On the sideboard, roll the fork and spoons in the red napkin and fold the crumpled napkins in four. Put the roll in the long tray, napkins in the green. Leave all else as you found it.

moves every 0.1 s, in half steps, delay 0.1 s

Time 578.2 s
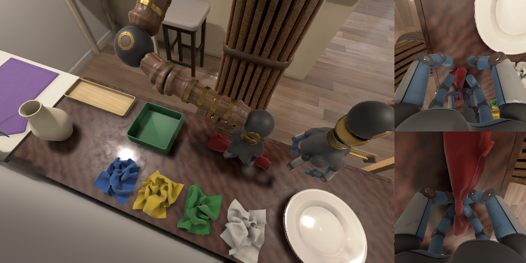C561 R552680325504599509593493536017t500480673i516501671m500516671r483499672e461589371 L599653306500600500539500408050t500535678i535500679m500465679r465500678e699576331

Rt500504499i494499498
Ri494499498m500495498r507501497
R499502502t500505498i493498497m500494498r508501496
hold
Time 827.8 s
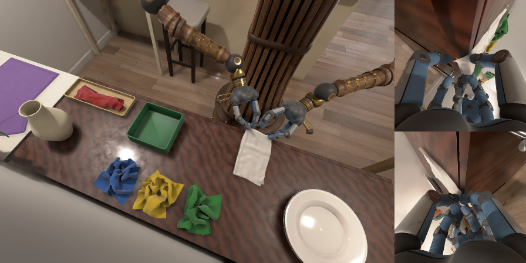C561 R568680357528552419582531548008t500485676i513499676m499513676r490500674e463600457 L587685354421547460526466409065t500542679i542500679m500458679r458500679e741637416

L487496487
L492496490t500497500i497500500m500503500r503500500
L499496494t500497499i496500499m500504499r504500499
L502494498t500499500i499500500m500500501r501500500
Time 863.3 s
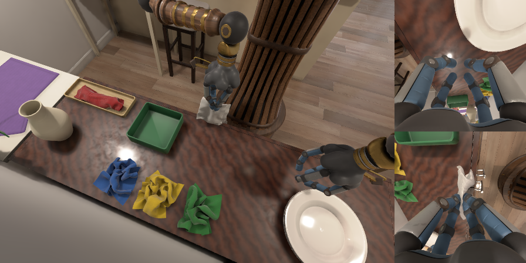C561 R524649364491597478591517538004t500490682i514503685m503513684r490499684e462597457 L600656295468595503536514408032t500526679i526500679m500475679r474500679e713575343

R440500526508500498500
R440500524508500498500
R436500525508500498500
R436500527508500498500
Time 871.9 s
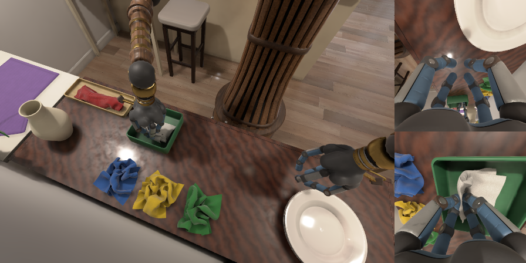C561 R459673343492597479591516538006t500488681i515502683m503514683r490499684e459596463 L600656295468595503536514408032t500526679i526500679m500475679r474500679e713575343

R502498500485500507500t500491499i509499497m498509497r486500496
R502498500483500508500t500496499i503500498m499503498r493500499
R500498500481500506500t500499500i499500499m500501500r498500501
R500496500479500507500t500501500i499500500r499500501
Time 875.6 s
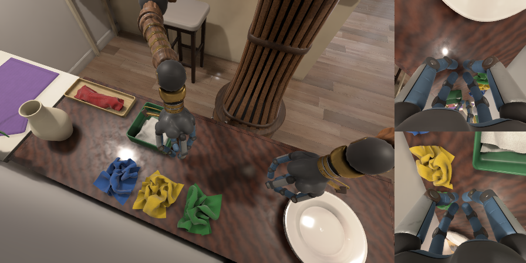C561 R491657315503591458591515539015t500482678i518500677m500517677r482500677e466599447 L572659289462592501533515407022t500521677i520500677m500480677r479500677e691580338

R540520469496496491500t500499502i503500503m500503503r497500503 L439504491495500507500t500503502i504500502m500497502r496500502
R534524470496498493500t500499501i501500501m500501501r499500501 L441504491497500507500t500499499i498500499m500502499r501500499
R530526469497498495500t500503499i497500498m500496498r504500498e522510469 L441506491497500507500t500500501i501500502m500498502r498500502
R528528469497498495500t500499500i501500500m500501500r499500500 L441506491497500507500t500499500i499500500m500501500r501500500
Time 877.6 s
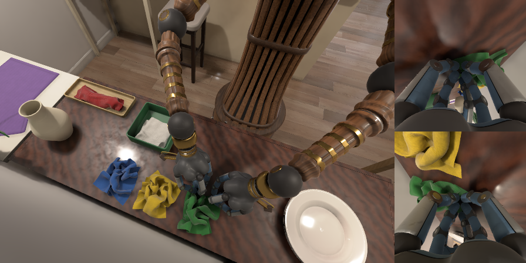C561 R508680289519586453589505545012t500484679i515500678m500516678r484500679e484607426 L526679280447585498528516405016t500518679i517500679m500483679r482500679e643594345

hold
R502500502 Li502500501
Ri503500502 L503498503
Ri504500502
hold
R505500503i505500502 L505498505i503500502
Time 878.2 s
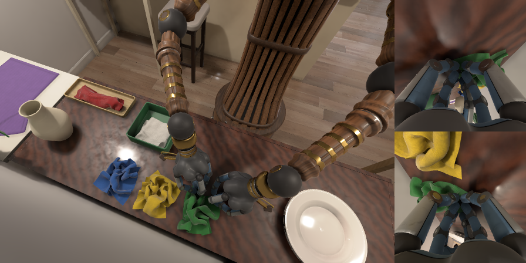C561 R508680289519586453589505545012t500484679i514500678m500516678r484500679e484607426 L525679280447585498528516405017t500518679i517500678m500482679r482500679e643594345

R505500505 L508498507
R508500508i505500503 L512498508498498500500i504500502
R511500512i506500503 L517498511e515498495
R514500515i506501503 L522498516500500498500
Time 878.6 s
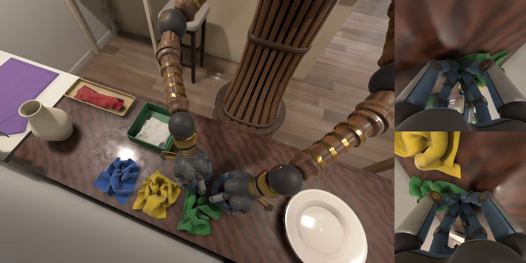C561 R508680290519586453589505545012t500484679i515499678m500516678r484500679e484608427 L527679281447585497529515405017t500518679i516500678m500482679r482500679e645594345

R517500519 L526498517i505500502
R519502522 L530500522498500498500
R522502524i506502503e496506511 L533500521i505500502
R522500526498500502500e494506512 L533500521
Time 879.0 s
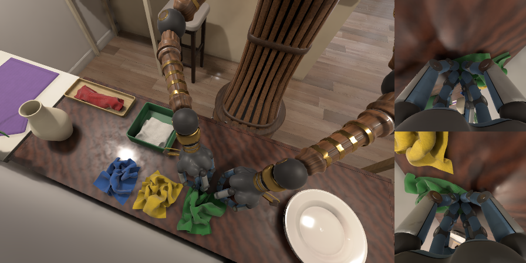C561 R511680293519586453589505545012t500484679i515499678m500516678r484500679e483609430 L532679284448586496530513405017t500518679i517500678m500482679r482500679e654594342

R522500526i507502503e497508513 L533500521500500498500
R523502528 L534500523i505500502
R523502528 L531500522500500498500
R525502527i506502503 L531500522500500498500
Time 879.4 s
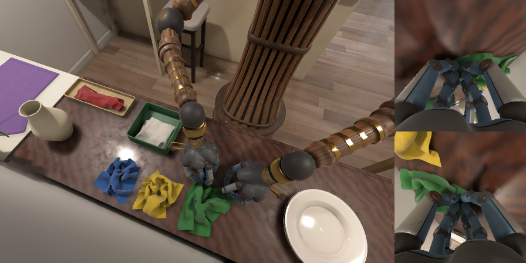C561 R515679298517586452589507544012t500484679i516500679m500516678r484500679e481611434 L539679289449586495530512405017t500518679i517500678m500482679r482500679e664594341

R524502525 L533500521500500498500i506500503
R524502525500500502500 L533500521500500498500e528498498
R523502528 L531500522500500498500
R523502528 L531500522498500498500
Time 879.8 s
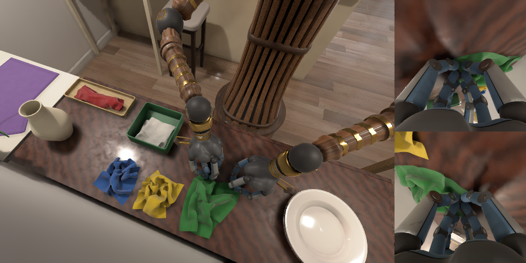C561 R520680303517586452589507544012t500484679i516500679m500516678r484500679e480614438 L545679293450586494531511405017t500518679i518500678m500482679r482500679e673594341

R523502528 L533502521498500498500
R523502528500502500500 L533502521500500498500
R521502528i507502503 L533500519499500496500
R523504528502500502500 L531500520499498496500
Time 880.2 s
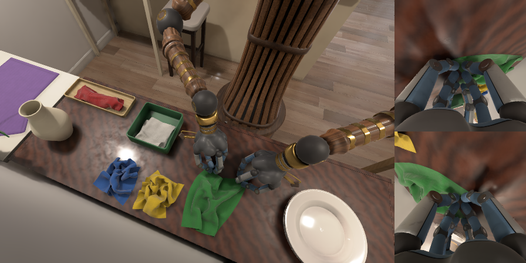C561 R524679309516586452590508543012t500484679i516500679m500516678r484500679e480616443 L553679298451587492531509405017t500518679i517500678m500482679r482500679e682594341

R520504526 L531502520497498497500i507501503e525496503
R521502528 L533502519e525494501
R521502528500500502500 L533500519497500497500
R521502528e500504508 L533500519497498497500i507500503
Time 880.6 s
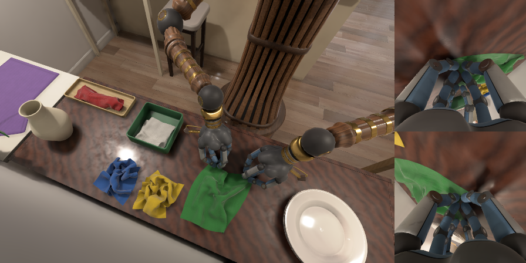C561 R528679315515587452590508543012t500484679i516500679m500516678r484500679e479618446 L560679302453588490532506406017t500518679i517500678m500482679r482500679e689592342

R521502530502502502500 L533502519497498497500
R519502531 L533502519497500497500
R521504528500500502500 L533502519497500497500
R519504529 L533502519497498497500i507499503
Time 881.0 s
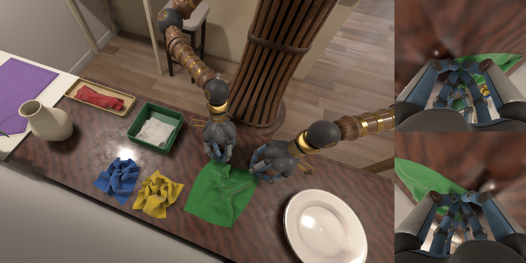C561 R532679320513587453590509543012t500484679i516500679m500516678r484500679e479620449 L566679305455589487533503406017t500518679i518501678m500482679r482500679e696592343

R519502529 L533502519497498497500
R519502529502500502500 L533502519499500494500
R521502530502502502500 L531502520499500494500
R519502529 L531502520497498497500i508499504
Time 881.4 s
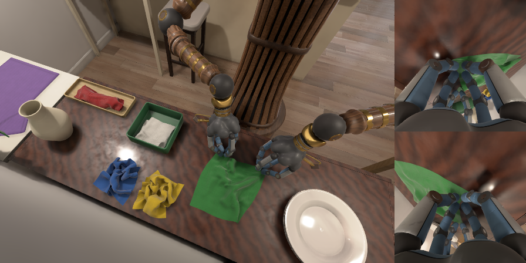C561 R536680327512587453590511543012t500484679i516500679m500516678r484500679e479622453 L574680310458590485534500406017t500518679i517500678m500482679r482500679e702591344

R519502529 L533502521497498497500
R517502531502500502500 L531502522497500497500
R517502531 L530502522497500497500i508500504
R517502529500500502500 L530502522i508500504
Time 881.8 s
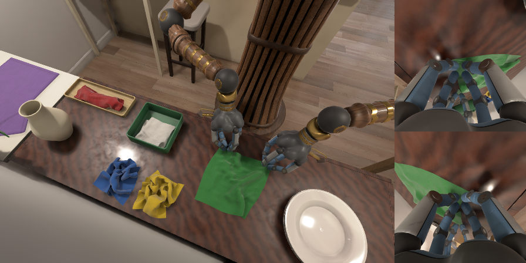C561 R540680332511588453590511542012t500484679i516500679m500516678r484500679e480624456 L580680314460590482535497406017t500518679i517500678m500482679r482500679e709591347

R515504531 L528502524500498498500
R515504531 L528502526
R515502531502502502500 L527502529498500498500i509499504e518496506
R517502529 L528502526497500497500i509499504e518496506
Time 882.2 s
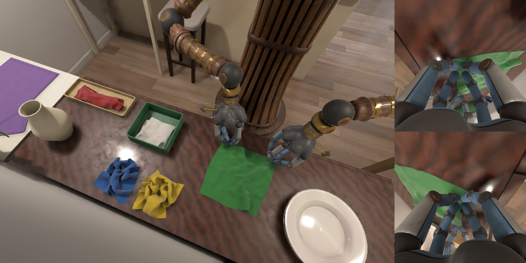C561 R543680339510588453590512542012t500484679i516500679m500516678r484500679e480626460 L587680320461590481536496407017t500518679i517500679m500482679r482500679e715592349

R516502527 L526504525e516502509
R514502526 L524504523500500498500
R512502524 L523502521499500496500
R508502519 L518504518
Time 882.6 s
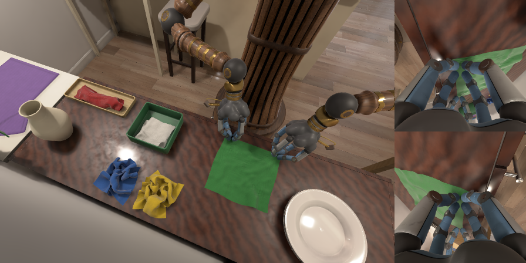C561 R546680345509588454590513541012t500484679i516500679m500516678r484500679e480627462 L593680325463590479536493407017t500518679i517500679m500482679r482500679e720592352

R507502515 L513504513
R507502511 L510504510i510499504
R504502507
R501502504500500502500 L503502503
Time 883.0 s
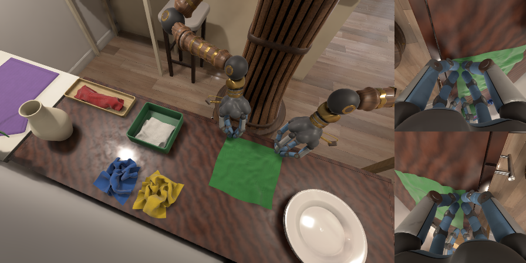C561 R547680348509588454590513541012t500484679i516500679m500516678r484500679e480628464 L596680328464591479536493407017t500518679i517500678m500482679r482500679e723591353

Li511499505
Ri507501504
hold
Li511499505
R500498502 L500498500
R500492502 L500494500
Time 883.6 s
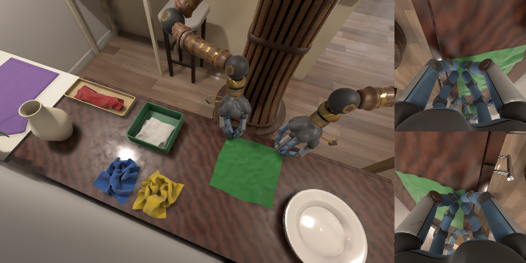C561 R548680348508588454590513541012t500484679i516500679m500516678r484500679e480628464 L597680328464591479536493407017t500518679i518500679m500482679r482500679e723591353

R500486500 L500488498i510499504
R499482494502500500500t500499500i506500502m500502501r499500500 L495482495
R496484480503500497500i499499499 L486484485i504499501
R493490469505500497500t500498500i497499497m500502500r498500500 L478490474t500501500i496500498m500499500r499500500
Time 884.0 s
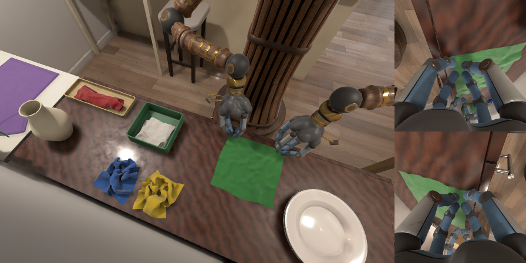C561 R548677347508589454590513541013t500484679i523501682m500516679r484500679e480627462 L596677328464591479536493407017t500518679i527499683m500482679r482500679e723590352

R492494463507500496500i496499497r498500500 L473494471i493501496
R492496463507500496500t500498500i499499498m500502500r497500500 L473494471502498500500t500502500m500498500r498500500
R492496465506500499500t500498500 L474496473i496501498m500499500
R493498467504500499500 L476498475r499500500
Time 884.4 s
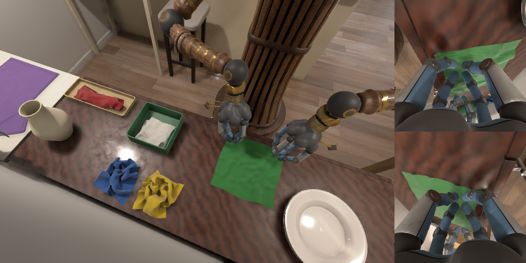C561 R546676339511591459591508542017t500482679i519500679m500518679r482500679e480623454 L591676321464591480536494407019t500519679i522500680m500481679r481500679e717588349

R492506475m500501500 L484506483
R495514487 L493514489
R499514496500500500500 L497514495
R500512498 L500512498
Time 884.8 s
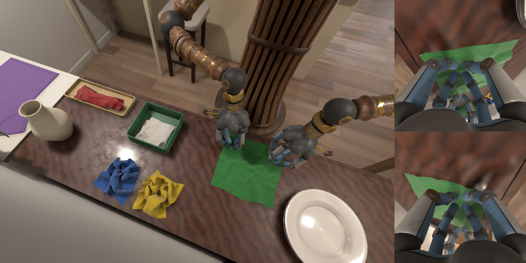C561 R544677333511592461591507542020t500480679i520500679m500519679r480500679e481622449 L587678317465591480537494407020t500520679i520500679m500480679r480500679e712589347

R500510500 L500510500
R500506502 L500506502
R501502506 L501502506
R504500507 L504500509i502500501
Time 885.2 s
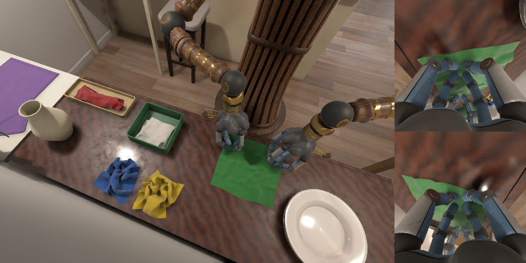C561 R544680333511592462591507542020t500480679i518500678m500520679r480500679e481622449 L587680316465591480537494407020t500520679i518500678m500480679r480500679e712590347

R507500513i502501501 L507500515
R513500520i503501501 L510500518i503499501
R516500525 L513500524i504499502
R514500528i504501502 L514500528
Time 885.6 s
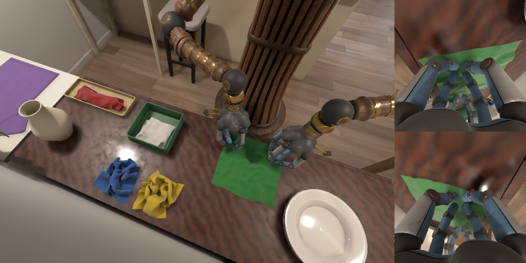C561 R545680335511592462591507542020t500480679i518499678m500520679r480500679e482623450 L588680318464591480537494407020t500520679i517501678m500480679r480500679e714591348

R514500528i504502502 L516500527i505499502
R516500527 L516500527
R518500527i505502503 L516500527
R516500527 L516500527i505499503
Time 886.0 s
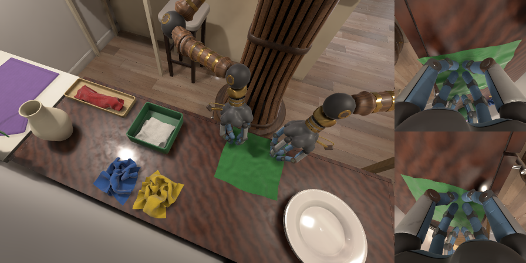C561 R549680341511592461591507542020t500480679i518500678m500520679r480500679e482625453 L592680324464591480537494407020t500520679i518500678m500480679r480500679e718592351

R514500526 L514500526i505499503
R511500522 L511500522i506499503
R507502515i506501502 L509502514
R504502509 L506502509
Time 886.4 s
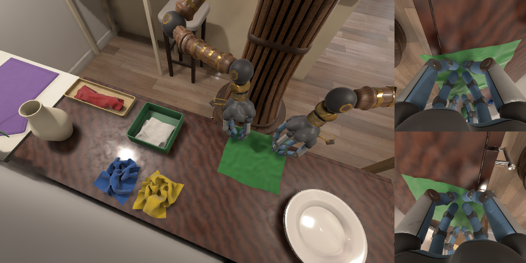C561 R552679346511592461591507542020t500480679i519500679m500520679r480500679e482627456 L594680329464591480537494407020t500520679i518500678m500480679r480500679e721593353

Li507499503
hold
Ri506500503
Ri507500503 Li508499503
hold
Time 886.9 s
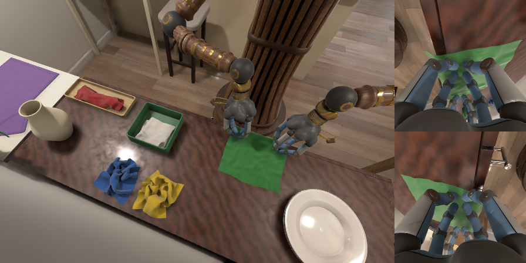C561 R553680348511592462591507542020t500480679i519500678m500520679r480500679e482627457 L595680331464591480537494407020t500520679i519500678m500480679r480500679e722593353

Ri507501504 Li508499504
R500500502 L500500500i508499504
R500496502 L500496500500500498500i509499504
R500492500i508501504 L500490502
R500484502 L500484502e498484492
R501478506t500498500i507500502m500502500r498500500 L501480506t500502500i507500502m500497500r498500500
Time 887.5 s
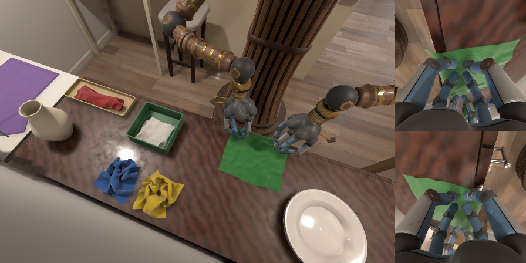C561 R553678348511592462591507542020t500480679i523501681m500520679r480500679e482627456 L596678331465592480537493407020t500520679i524499681m500480679r480500679e722592353

R507482515493502508500i501499499 L506482517492500500500i500500499
R513488524489502513500t500498500i497499497m500502500r498500500 L510486526481498498500t500502500i496501498r498500500
R517490531485502518500t500496500i498500497m500504500r496500500 L511490532477498497500t500504499i497501497m500496500r496500500
R518494533484502520500t500498500i499500498m500503500r497500500 L512494534477498497500t500502500m500498500r497500500
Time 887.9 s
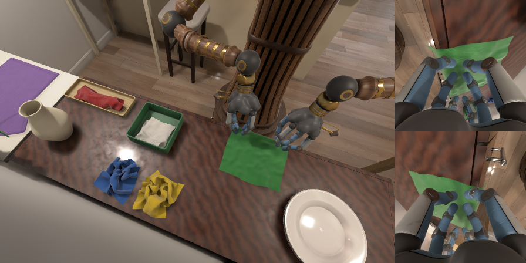C561 R555675350506590458590513541023t500478679i525500681m500521679r479500679e482627457 L597675334466590473537487408024t500522679i526499681m500478679r479500679e723591353

R520496533485502518500t500495500i503500499m500505500r495500500 L514496534477496497500t500505500i503500499m500495500r495500500
R518496533485502518500t500498500i502500500m500503500r497500500 L514496534477496497500t500503500i503500500m500497500r497500500
R518496533485504518500t500495500i506500500m500506500r494500500 L512496536477498497500t500505500i505500500m500494500r494500500
R520498533485504518500t500498500i503500500m500503500r497500500 L512498536477498497500t500502500i502500500m500497500r497500500
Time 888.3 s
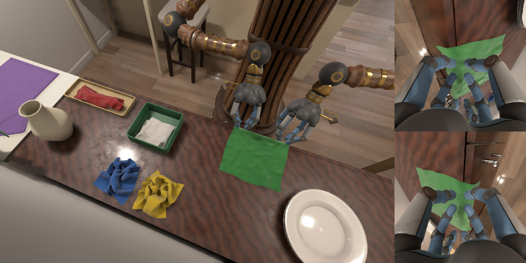C561 R558674358491584446588532536033t500474679i526500679m500526679r474500679e483629459 L600674341469584455539468413034t500527679i527500679m500473679r474500679e724597356

R519502531485502518500t500494500i506500500m500506500r494500500 L511502532477498499500t500505500i506500500m500494500r494500500
R516506527485502516500t500497500i503500500m500503500r498500500 L508508529477498499500t500503500i503500500m500497500r497500500
R513514524484502512500t500494500i506500500m500506500r494500500 L508514525480498502500t500506500i506500500m500494500r494500500
R511522520483500508500t500498500i503500500m500503500r497500500 L505520523483498506500t500502500i503500500m500498500r497500500
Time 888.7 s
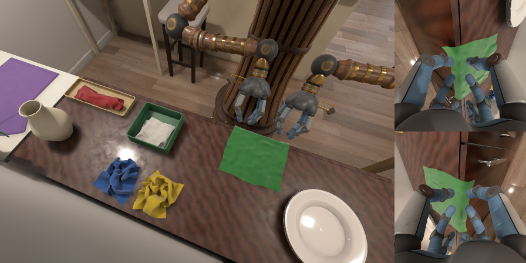C561 R562674364481575437584546529043t500468679i531500679m500531679r469500679e485631459 L603675347469575441539454421044t500532679i531500679m500468678r468500679e722603358

R510524516483500506500t500494500i506500500m500506500r494500500 L504524520483498508500t500506500i506500500m500494500r494500500
R509526514483500506500t500498500i503500500m500503500r497500500 L500528518483500508500t500503500i503500500m500497500r497500500
R506528509484500503500t500496500i505500500m500505500r495500500 L500528510485500507500t500505500i505500500m500495500r496500500
R502528502490500502500 L499528504491500504500r497500500
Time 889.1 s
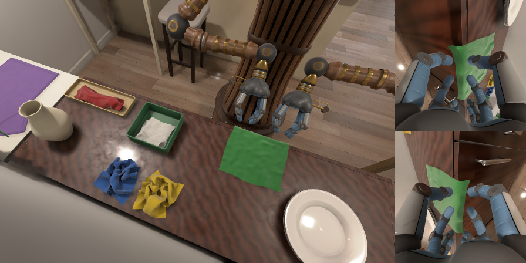C561 R564680366477565427581554523054t500463679i537500679m500537679r464500679e485632461 L603680351466565432543446427054t500537679i536500679m500463678r463500679e722610363

R500524498494500501500 L498524500495500503500t500502500
R500520498496500501500t500498500 L497518497495500503500
R500512498496500501500 L498512498r499500500
R500506500 L500506500
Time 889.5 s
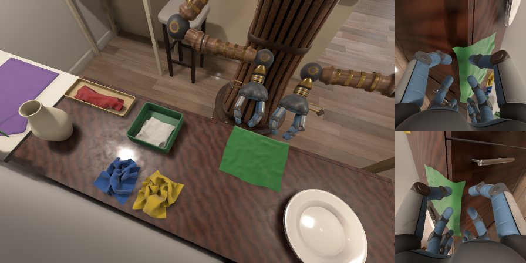C561 R564685366476561424581556520059t500461679i539500679m500539679r461500679e486633462 L603685350464560429545444430059t500539679i539500679m500461678r461500679e721614365

L500502500
hold
hold
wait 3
R498500500
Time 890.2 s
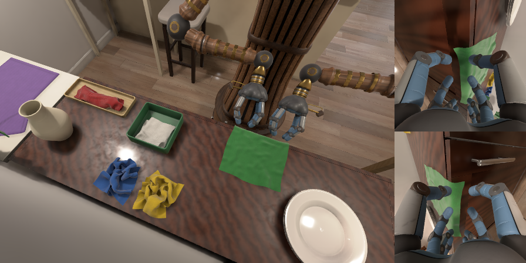C561 R564685365476561424580556520060t500460679i539500679m500540679r461500679e486633462 L603686350464561429545444430059t500539679i539500679m500461678r460500679e721614365

hold
hold
hold
R500498500502500500500t500499500i502500500m500502500r498500500 L500498500t500502500i502500500m500498500r499500500
R500500498t500497500i503500500m500503500r497500500 L498500498502498500500t500503500i503500500m500497500r497500500
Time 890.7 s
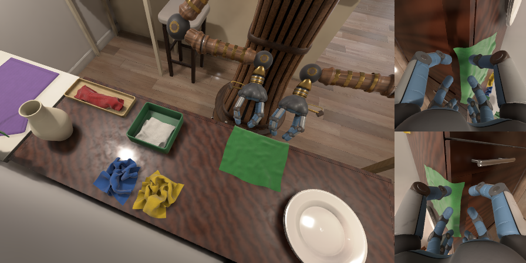C561 R563686365476561424580556520060t500460679i539500679m500540679r461500679e486633462 L603686350464561429544444430060t500540679i539500679m500461678r460500679e721614365

R499502494504502499500t500496500i504500500m500504500r496500500e508508500 L495502497503498497500t500504500i504500500m500496500r496500500
R500500492506504499500 L495502495505498497500r497500500
R500500492506504499500t500496500i505500500m500505500r495500500 L497500495505496497500t500504500i505500500m500495500r495500500
R500500492505502497500t500498500i503500500m500503500r497500500 L497500495505496497500i503500500m500497500r497500500
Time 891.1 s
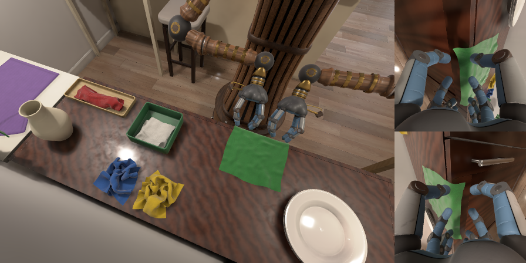C561 R563686364476563427581555520067t500456679i543500679m500543679r457500679e488634461 L602686349466563430545445429067t500543679i543500679m500457678r457500679e720615365

R500500490505504497500t500495500i505500500m500505500r495500500 L497500495505498497500t500505500i505500500m500495500r495500500
R498502490506504499500t500497500i503500500m500503500r497500500 L494500493506498499500t500502500i503500500m500497500r497500500
R497502488504502499500t500496500i504500500m500504500r496500500 L494502491506496499500t500504500i504500500m500496500r496500500
R495500487502502500500r497500500 L495502489i503500500r497500500
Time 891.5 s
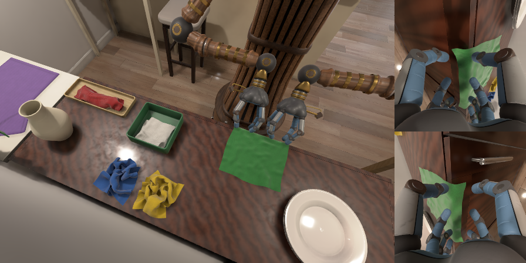C561 R563687361475567431583552521077t500451679i548500679m500548679r452500679e490635460 L601687347469567433545448428077t500548679i548500679m500452679r452500679e719615364

R495500485i502500500 L495500485
R494502483 L492502483m500499500
R495504487 L493504487
R497506495 L496506493
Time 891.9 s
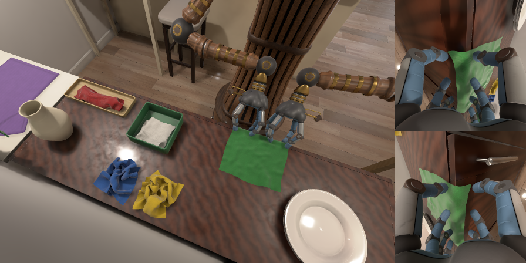C561 R562687357474568431583552520081t500450679i550500679m500550679r449500679e490636458 L599688343470568433546448428082t500551679i551500679m500450679r449500679e717614363

R498506498 L498504498
L500504502
R498504500 L500504500
R498502498502500500500r501501500 L500502498
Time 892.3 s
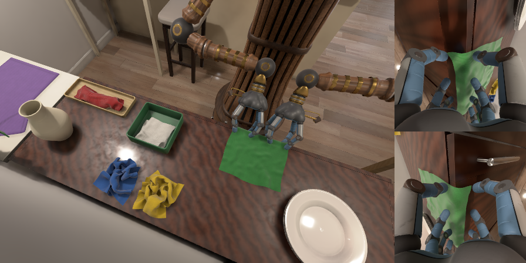C561 R561688357474568431583552520081t500449679i550500679m500550679r449499679e490635458 L599688342470568433546448428082t500551679i551500679m500450679r449501679e717615363

R497502495 L497502495
R496502491 L496502491t500499500r501498500
R494502491r502502500 L496502491
R494502491 L496502491
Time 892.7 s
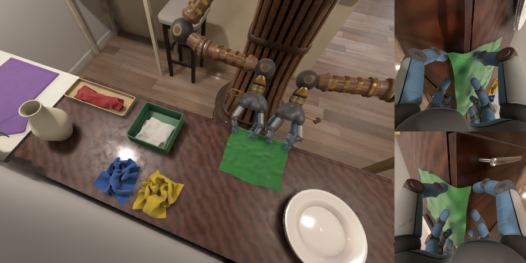C561 R561688355475568431583552521081t500449679i550500679m500550679r448499679e490635458 L598688341470567432546448428082t500551679i551500679m500450679r449501679e717614363

L498502492
R497502497r502503500 L499502496r502498500
hold
hold
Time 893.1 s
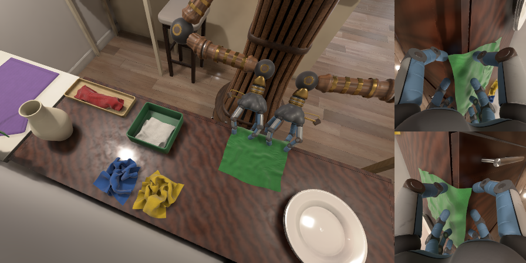C561 R560688354475568431583552521081t500449679i550500679m500550679r449499679e490635457 L598688340470567432546448428082t500551679i551500679m500450679r449500679e716614362

hold
Rr502503500 L500502500502500498500
R498498500500500502500t500501500i498500500m500498500r502501500 L500498502500500498500t500498500i498500500m500501500r502499500
R497492505497498503500t500505499i494500499m500494499r507501499 L501492504496502501500t500495499i494500499m500506499r506500499
R497488507495498503500t500506499i492499498m500492498r508500498 L501488506495502503500t500494498i492500498m500508498r508500498
R497486507494498501500t500506499i491499498m500492498r508500498 L503486505t500494498i491500498m500509498r509500498
